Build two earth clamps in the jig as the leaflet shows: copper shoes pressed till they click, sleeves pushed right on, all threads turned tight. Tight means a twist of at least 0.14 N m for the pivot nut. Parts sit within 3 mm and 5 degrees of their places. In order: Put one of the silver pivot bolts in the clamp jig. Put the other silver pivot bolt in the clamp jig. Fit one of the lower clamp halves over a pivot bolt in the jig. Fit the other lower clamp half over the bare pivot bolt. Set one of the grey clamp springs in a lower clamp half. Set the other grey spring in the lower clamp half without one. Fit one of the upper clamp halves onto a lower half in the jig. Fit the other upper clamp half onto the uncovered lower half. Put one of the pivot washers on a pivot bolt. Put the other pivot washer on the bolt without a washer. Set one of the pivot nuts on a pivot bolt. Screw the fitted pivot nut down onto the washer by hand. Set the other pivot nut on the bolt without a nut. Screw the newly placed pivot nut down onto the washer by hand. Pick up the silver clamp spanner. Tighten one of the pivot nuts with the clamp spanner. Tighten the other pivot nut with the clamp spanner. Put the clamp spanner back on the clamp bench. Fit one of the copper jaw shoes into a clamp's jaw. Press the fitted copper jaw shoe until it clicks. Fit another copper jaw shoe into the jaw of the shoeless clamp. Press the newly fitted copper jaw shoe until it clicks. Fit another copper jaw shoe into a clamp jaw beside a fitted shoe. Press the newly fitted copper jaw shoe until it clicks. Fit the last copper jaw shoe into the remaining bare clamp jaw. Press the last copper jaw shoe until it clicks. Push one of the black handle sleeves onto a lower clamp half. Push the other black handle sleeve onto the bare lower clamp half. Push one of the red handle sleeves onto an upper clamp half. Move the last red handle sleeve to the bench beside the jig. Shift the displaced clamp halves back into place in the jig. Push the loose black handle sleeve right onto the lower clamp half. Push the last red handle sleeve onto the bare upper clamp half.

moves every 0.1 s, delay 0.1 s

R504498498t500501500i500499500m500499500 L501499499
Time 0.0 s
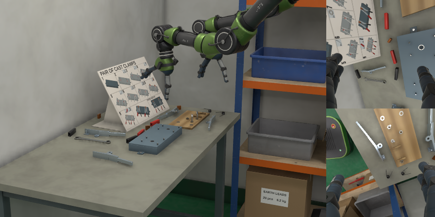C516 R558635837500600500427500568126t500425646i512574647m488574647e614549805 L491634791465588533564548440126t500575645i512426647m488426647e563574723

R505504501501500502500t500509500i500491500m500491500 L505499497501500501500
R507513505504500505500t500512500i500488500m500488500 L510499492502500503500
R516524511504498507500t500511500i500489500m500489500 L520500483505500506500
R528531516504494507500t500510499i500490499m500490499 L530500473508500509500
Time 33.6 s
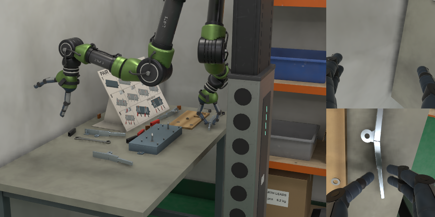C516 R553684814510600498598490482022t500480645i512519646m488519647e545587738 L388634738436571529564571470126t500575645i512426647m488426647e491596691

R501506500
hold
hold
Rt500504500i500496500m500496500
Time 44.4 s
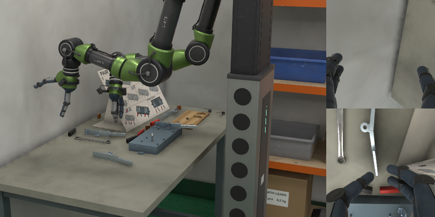C516 R446669785502599510518489598022t500480646i512519647m488519646e532595785 L388634738436571529564570470126t500575645i512426647m488426647e491596691

R493514499
hold
hold
hold
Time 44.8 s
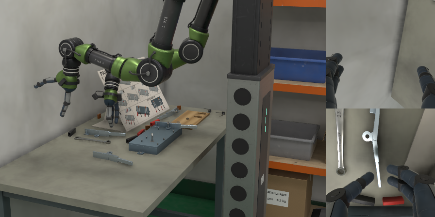C516 R444673785502599510518490598022t500480646i512519647m488519646e529594786 L389634738436571529564571470126t500575645i512426647m488426647e491596691

hold
R500505500
R500511499
R501517499
R501520499
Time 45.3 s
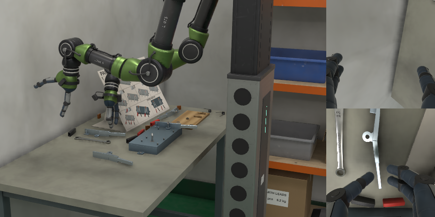C516 R444676785502599510518490598022t500480646i512519647m488519646e528594786 L388634738436571529564571470126t500575645i512426647m488426647e491596691

R501520499500499500500
R501518499
R501514500
R501510500
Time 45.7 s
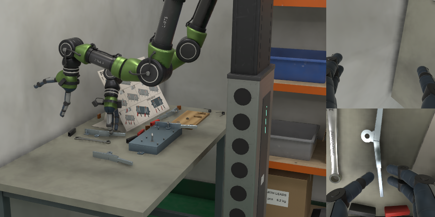C516 R444682784502599510517490598022t500480646i512519647m488519646e525593786 L388634738436571529564571470126t500575645i512426647m488426647e491596691

hold
R501502500
hold
Rt500504500i500495500m500496500
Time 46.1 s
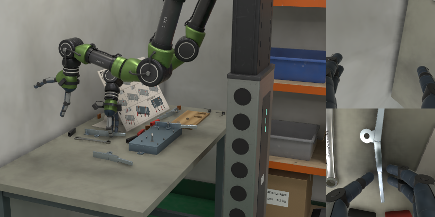C516 R444684785502599510517490598022t500480646i512519647m488519646e525593786 L388634738436571529564571470126t500575645i512426647m488426647e491596691

Rt500505500
Rt500505500i500495500m500495500
Rt500505500i500494500m500495500
Rt500505500i500494500m500495500
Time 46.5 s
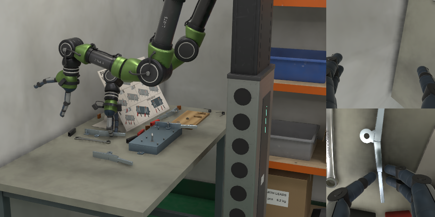C516 R443684785502599510517490598012t500485646i512514647m488514646e525593786 L388634738436571529564571470126t500575645i512426647m488426647e491596691

Rt500505500i500494500m500495500
Rt500501500i500494500m500495500
Ri500499499m500495500
Rt500515493i500489495m500491496
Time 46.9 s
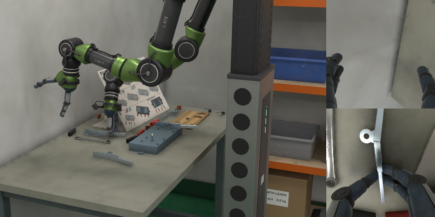C516 R443684785502599510517490598006t500487646i512510648m488510647e525593786 L388634738436571529564571470126t500575645i512426647m488426647e491596691

Rt500529484i500479489m500482490
Rt500537474i500472483m500474484
R501496500t500534476i500471483m500473484
R501492500t500533477
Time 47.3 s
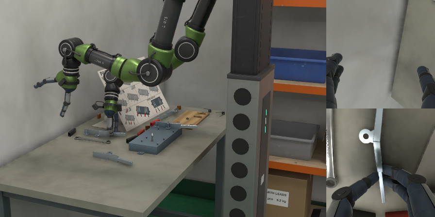C516 R444685785502599510517490598001t500491644i512509647m488509646e525593786 L388634738436571529564571470126t500575645i512426647m488426647e491596691

R501487500m500472484
R501483500
R501481500
R501482500
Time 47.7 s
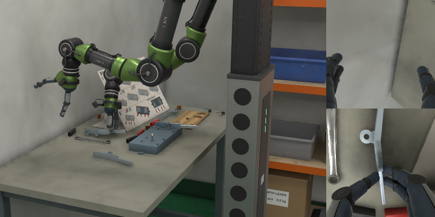C516 R444680785502599510517490598001t500491644i512509647m488509646e527594786 L388634738436571529564571470126t500575645i512426647m488426647e491596691

R501487500
hold
hold
hold
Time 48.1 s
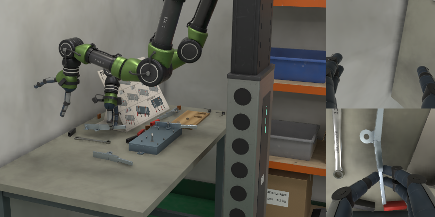C516 R444677785502599510517490598001t500491644i512509647m488509646e528594786 L388634738436571529564571470126t500575645i512426647m488426647e491596691

R510488494
R521476487
R538463476501500501500
R552457468502500502500
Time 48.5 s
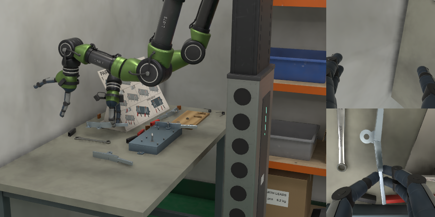C516 R451669779501599511517489598001t500491644i512509647m488509646e536596784 L388634738436571529564571470126t500575645i512426647m488426647e491596691

R563465462502501502500
R567477459502501502500t500532478i500470482m500472483
R569489458502501501500
R568495458502501502500
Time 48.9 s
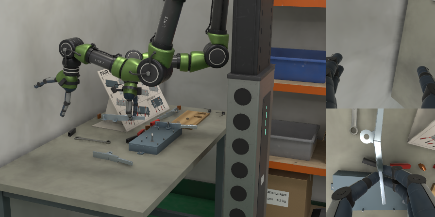C516 R474661765500599514518486597001t500491644i512509647m488509646e560599782 L389634738436571529564571470126t500575645i512426647m488426647e491596691

R569498458502500502500
R568499458502500502500
R565501461
R558505465501500501500
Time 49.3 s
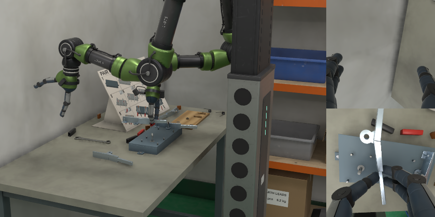C516 R493661752498599516519484597001t500491644i512509647m488509646e578596790 L388634738436571529564571470126t500575645i512426647m488426647e491596691

R542511475
R525515485
R511512493
hold
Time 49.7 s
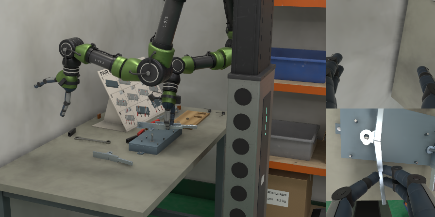C516 R504666745498599517519484597001t500491644i512509647m488509646e582594797 L388634738436571529564571470126t500575645i512426647m488426647e491596691

R502502499t500532479
R501500500
hold
hold
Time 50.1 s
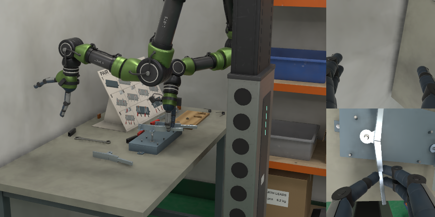C516 R504666745498599517519484597001t500491644i512509647m488509646e582594797 L388634738436571529564571470126t500575645i512426647m488426647e491596691

R501500499500500501500
R501501499499500502500
R502502499
R502502499499500502500
hold
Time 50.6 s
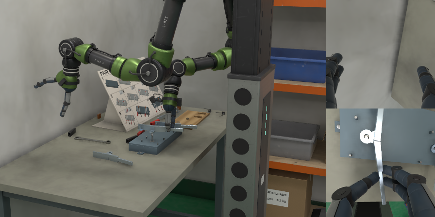C516 R504667745497599516519485597001t500491644i512509647m488509646e583594798 L388634738436571529564571470126t500575645i512426647m488426647e491596691

R501501499
R500501499
R501502500
R501504500
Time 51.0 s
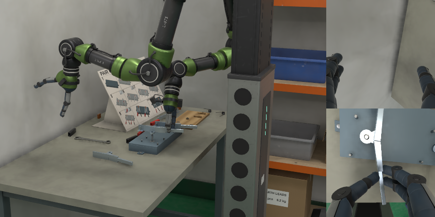C516 R504668745496599515519486597001t500491644i512509647m488509646e583594798 L388634738436571529564571470126t500575645i512426647m488426647e491596691

R502505500
R502506500
R502507500
R501507500
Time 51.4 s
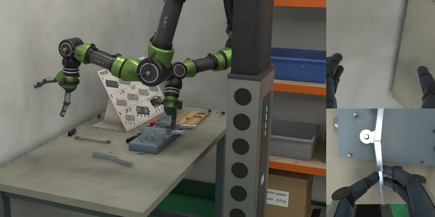C516 R505670745496599515519486597001t500491644i512509647m488509646e583594798 L388634738436571529564571470126t500575645i512426647m488426647e491596691

R501506499t500531480i500469481
R501504499
hold
hold
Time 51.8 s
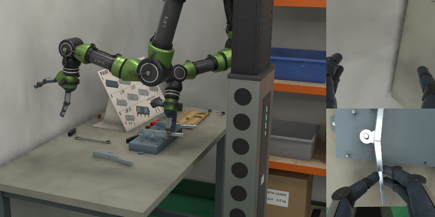C516 R505672745496599515519486597001t500491644i512509647m488509646e582594797 L388634738436571529564571470126t500575645i512426647m488426647e491596691

hold
R500502500
R500504500
R499506500
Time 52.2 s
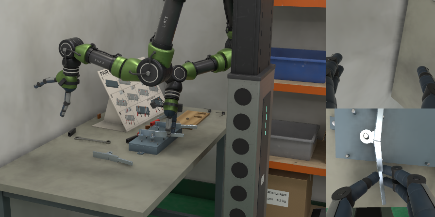C516 R505673745496599515519486597001t500491644i512509647m488509646e582594797 L388634738436571529564571470126t500575645i512426647m488426647e491596691

R500506500
R500506500
R501505500
R501504499
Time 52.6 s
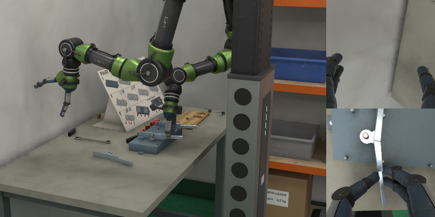C516 R504675745496599515519486597001t500491644i512509647m488509646e581595797 L388634738436571529564571470126t500575645i512426647m488426647e491596691

R501504499t500524487i500476487m500478488
Rt500509497i500491497m500492497
Rt500499500i500501500m500501500
Rt500498500i500502500m500502500
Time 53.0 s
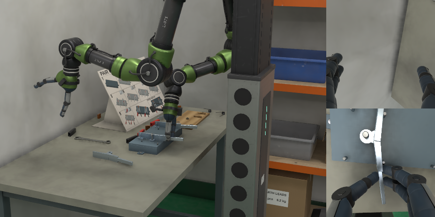C516 R504676745496599515519486597004t500489645i512510647m488510646e581595797 L388634738436571529564571470126t500575645i512426647m488426647e491596691

Rt500497499i500503499m500503499
Rt500497499i500504499m500503499
Rt500492500i500508499m500507500
Rt500493501i500507500
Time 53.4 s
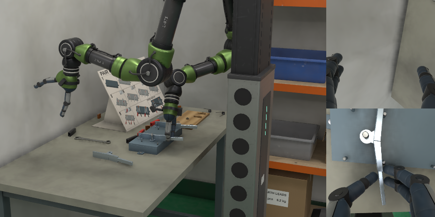C516 R504676745496599515519486597012t500485644i512515646m488514646e581595797 L388634738436571529564571470126t500575645i512426647m488426647e491596691

Rt500495501m500505501
R501499500
R501498500
R501489501
R503479505500499500500
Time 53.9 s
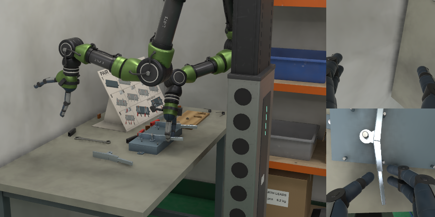C516 R504676745496599515519486597022t500480645i512519646m488519646e581595797 L388634738436571529564571470126t500575645i512426647m488426647e491596691

R507472518501496498500
R513472535502492496500
R517480554504488494500
R521490568505485492500
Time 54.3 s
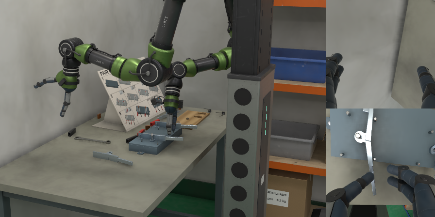C516 R507667753497599516513484598022t500480645i512519646m488519646e589592795 L388634738436571529564571470126t500575645i512426647m488426647e491596691

R522497575506484491500
R521501578507483490500
R521505579507483489500
R520508580507482488500
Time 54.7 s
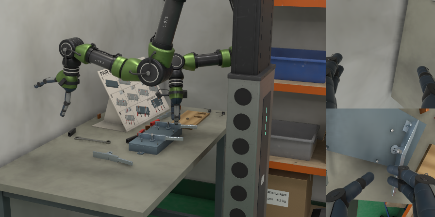C516 R514666778503597522493478597022t500480645i512519646m488519646e595591780 L389634738436571529564571470126t500575645i512426647m488426647e491596691

R521511580506482488500
R522512580505482489500
R525513579504482491500
R528512577503481492500
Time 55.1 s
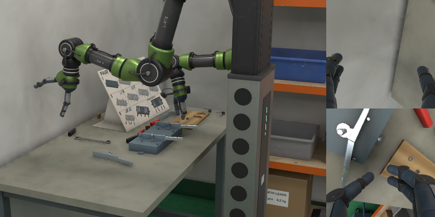C516 R523670808510595529467475591022t500480645i512519646m488519646e585593767 L388634738436571529564571470126t500575645i512426647m488426647e490596691

R531509575501480494500
R535506573499479496500
R539501571496479498500
R542497569493479499500
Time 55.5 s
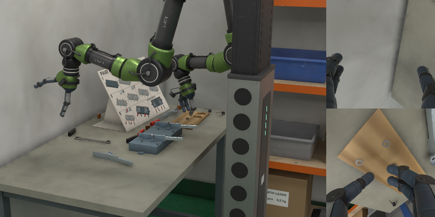C516 R532673830508595530448478583022t500480645i512519646m488519646e571596764 L388634738436571529564571470126t500575645i512426647m488426647e491596691

R544493568491479500500
R545491568489479500500
R545489568487480499500
R543490568486481499500
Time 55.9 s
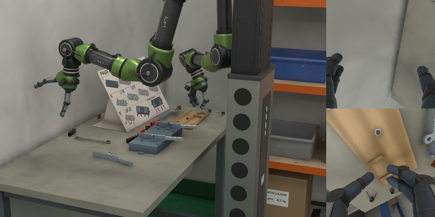C516 R547671852500598520430486570022t500480645i512519646m488519646e559599776 L388634738436571529564571470126t500575645i512426647m488426647e491596691

R539499564486484498500
R533510558487486498500
R523518542491490498500
R513519526495494498500
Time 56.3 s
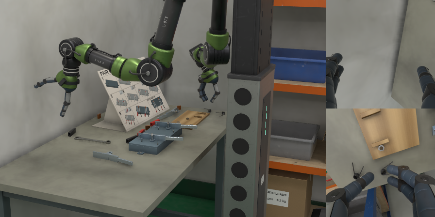C516 R560673874498600501417498556022t500480645i512519646m488519646e556597800 L389634738436571529564571470126t500575645i512426647m488426647e491596691

R505514511
hold
hold
hold
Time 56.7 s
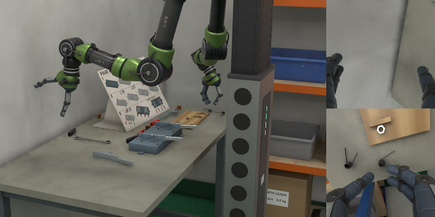C516 R562676877500600499416500554022t500480645i512519646m488519646e555596804 L389634738436571529564571470126t500575645i512426647m488426647e491596691

hold
hold
R499504499
R498509499
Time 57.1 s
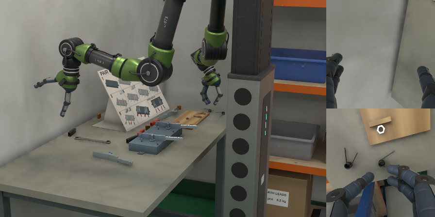C516 R562676877500600500416500554022t500480645i512519646m488519646e555596804 L389634738436571529564571470126t500575645i512426647m488426647e491596691

R497514499500499500500
R497516499
R498516499
R499515499
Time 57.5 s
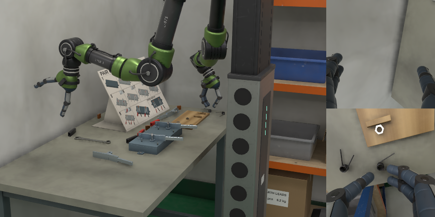C516 R561681877500600500416500554022t500480645i512519646m488519646e555596807 L388634738436571529564571470126t500575645i512426647m488426647e491596691

R500511499
R501508499
R501504499
hold
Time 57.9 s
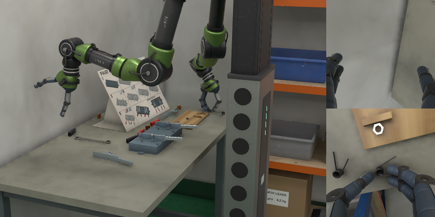C516 R561685877500600500416500554022t500480645i512519646m488519646e555595808 L389634738436571529564571470126t500575645i512426647m488426647e491596691

hold
Rt500503500i500496500m500496500
Rt500504500m500495500
Rt500504500i500495500
Rt500504500i500495500m500495500
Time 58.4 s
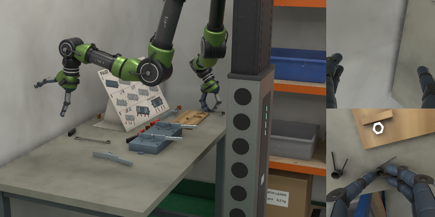C516 R560686877500600500416500554015t500483645i512516646m488515646e555595808 L389634738436571529564571470126t500575645i512426647m488426647e491596691

Rt500504500i500495500m500495500
Rt500504500i500495500m500495500
Rt500499500i500500499m500495500
Ri500500499m500495500
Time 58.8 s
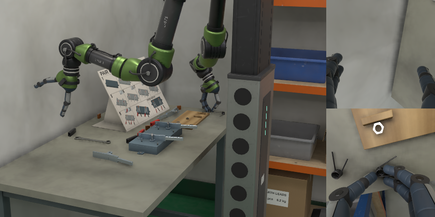C516 R560685877500600500416500554008t500486646i512513647m488509647e555595808 L388634738436571529564571470126t500575645i512426647m488426647e491596691

Rm500495500
Rt500503499i500498499m500499499
Rt500506498i500495499m500498498
Rt500509497i500493498m500497498
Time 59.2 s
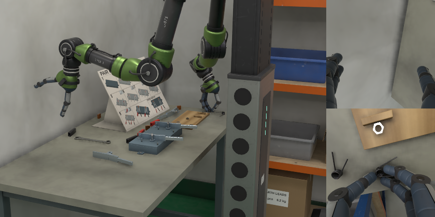C516 R561686877500600500416500554006t500486645i512513646m488506646e555595808 L389634738436571529564571470126t500575645i512426647m488426647e491596691

Ri500492498m500497498
R500496499
R500493499i500491497
R500487499
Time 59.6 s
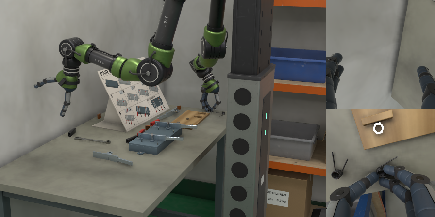C516 R560685877500600500416500554002t500488644i512513647m488503644e555595808 L389634738436571529564571470126t500575645i512426647m488426647e491596691

R501483500
R501482499
R501484499
R501489498
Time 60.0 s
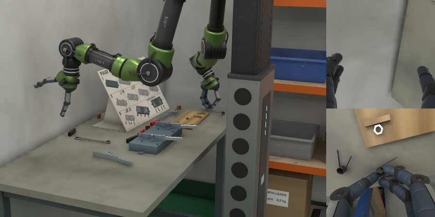C516 R561679877500600500416500554002t500488644i512513647m488503644e555596806 L389634738436571529564571470126t500575645i512426647m488426647e491596691

R500494499
hold
hold
hold
